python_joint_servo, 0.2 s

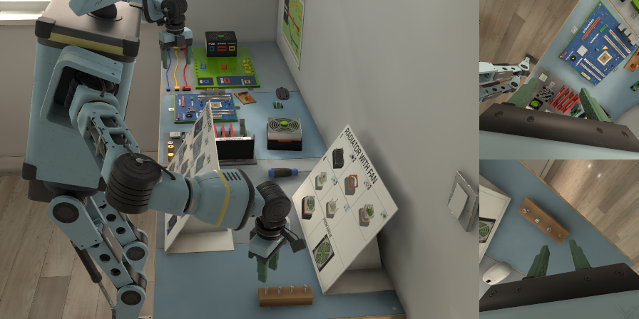R joints 80 74 -84 87 -96 72 -127, 434 -518 102, 1 1 -100, -63 -78 -1, 40. L joints 117 103 -96 141 -88 96 -28, 241 419 263, 0 1 -100, 91 41 1, 82. Torso joints 489. Base. Camera 234 -1481 1021, 11 84 -53, 99 -12 2
right.servo_j([1.404, 1.286, -1.466, 1.522, -1.668, 1.258, -2.216])
right.gripper.move(0.040)
left.servo_j([2.047, 1.803, -1.683, 2.469, -1.532, 1.683, -0.482])
left.gripper.move(0.082)
torso.move(0.489)
base.move(0.000, 0.000, 0.000)

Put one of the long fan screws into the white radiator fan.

right.servo_j([1.388, 1.276, -1.470, 1.508, -1.671, 1.238, -2.219])
right.gripper.move(0.020)
left.servo_j([2.047, 1.802, -1.683, 2.468, -1.532, 1.683, -0.482])
